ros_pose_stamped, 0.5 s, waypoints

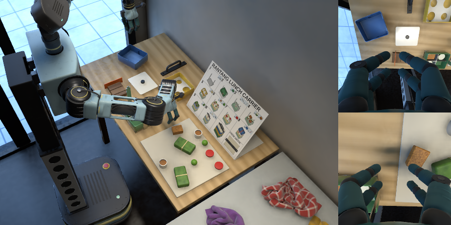R 482 -124 892, -1 1 -100, 19 -98 -1, 48, tips 19 -32 131, 19 32 131, -19 32 131, -19 -32 131. L 464 304 1146, 0 0 -100, 17 -99 0, 15, tips 19 15 131, 19 -15 131, -19 -15 131, -19 15 131. Base. Camera 28 -1145 2312, 26 57 -78, 91 -41 0
right_pose: {position: {x: 0.4824, y: -0.1238, z: 0.8921}, orientation: {x: -0.996, y: -0.093, z: 0.004, w: 0.003}}
right_gripper: {position: 0.0483}
right_thumb: {thumb_x: 0.0186, thumb_y: -0.0322, thumb_z: 0.1313}
right_index: {index_x: 0.0186, index_y: 0.0324, index_z: 0.1312}
right_middle: {middle_x: -0.0186, middle_y: 0.0324, middle_z: 0.1311}
right_ring: {ring_x: -0.0186, ring_y: -0.0324, ring_z: 0.1310}
left_pose: {position: {x: 0.4639, y: 0.3042, z: 1.1458}, orientation: {x: 0.996, y: 0.084, z: 0.001, w: 0.001}}
left_gripper: {position: 0.0146}
left_thumb: {thumb_x: 0.0186, thumb_y: 0.0153, thumb_z: 0.1308}
left_index: {index_x: 0.0186, index_y: -0.0155, index_z: 0.1312}
left_middle: {middle_x: -0.0186, middle_y: -0.0152, middle_z: 0.1315}
left_ring: {ring_x: -0.0186, ring_y: 0.0150, ring_z: 0.1309}
base: {forward: 0.0000, left: 0.0000, turn_left: 0.000}

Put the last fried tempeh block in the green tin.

right_pose: {position: {x: 0.5297, y: -0.1821, z: 0.8765}, orientation: {x: -0.996, y: 0.091, z: 0.001, w: 0.001}}
right_gripper: {position: 0.0486}
right_thumb: {thumb_x: 0.0186, thumb_y: -0.0327, thumb_z: 0.1313}
right_index: {index_x: 0.0186, index_y: 0.0327, index_z: 0.1313}
right_middle: {middle_x: -0.0186, middle_y: 0.0325, middle_z: 0.1310}
right_ring: {ring_x: -0.0186, ring_y: -0.0325, ring_z: 0.1309}
left_pose: {position: {x: 0.4638, y: 0.3043, z: 1.1458}, orientation: {x: 0.996, y: 0.084, z: 0.001, w: 0.001}}
left_gripper: {position: 0.0147}
left_thumb: {thumb_x: 0.0185, thumb_y: 0.0159, thumb_z: 0.1309}
left_index: {index_x: 0.0186, index_y: -0.0154, index_z: 0.1313}
left_middle: {middle_x: -0.0186, middle_y: -0.0151, middle_z: 0.1315}
left_ring: {ring_x: -0.0186, ring_y: 0.0151, ring_z: 0.1309}
base: {forward: 0.0002, left: 0.0000, turn_left: 0.000}
